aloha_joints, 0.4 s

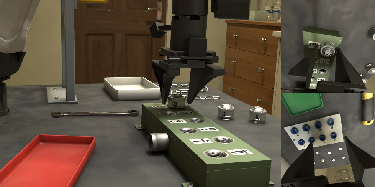R joints 1 25 75 80 89 -2, 397 -296 117, 0 1 -100, -4 100 1, 75. L joints 26 26 87 67 90 -62, 401 175 55, -1 1 -100, 100 4 -1, 45. Camera 216 -499 206, 17 96 -20, 99 -17 2
[0.459, 0.455, 1.527, 1.171, 1.575, -1.074, 0.60, 0.011, 0.430, 1.317, 1.399, 1.561, -0.027, 1.00]

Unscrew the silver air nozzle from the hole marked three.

[0.472, 0.324, 1.697, 1.126, 1.574, -1.829, 0.59, 0.011, 0.430, 1.317, 1.399, 1.561, -0.027, 1.00]
